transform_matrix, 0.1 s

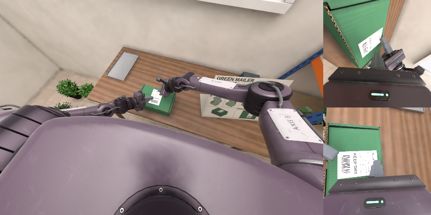R 518 153 914, 22 56 -80, 97 -4 25, 0. L 422 180 952, 70 -52 -50, 57 -2 82, 0. Base. Camera 111 19 1558, 40 12 -91, 28 -96 0
right matrix: -0.106 0.969 0.224 0.518 0.830 -0.038 0.556 0.153 0.547 0.245 -0.800 0.914; gripper: 0.000
left matrix: 0.433 0.570 0.698 0.422 0.856 -0.017 -0.517 0.180 -0.283 0.821 -0.495 0.952; gripper: 0.000
base: 0.000 0.000 0.000

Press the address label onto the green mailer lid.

right matrix: -0.105 0.969 0.222 0.517 0.834 -0.036 0.551 0.153 0.542 0.243 -0.804 0.909
left matrix: 0.338 0.550 0.763 0.432 0.919 -0.019 -0.394 0.180 -0.202 0.835 -0.512 0.948
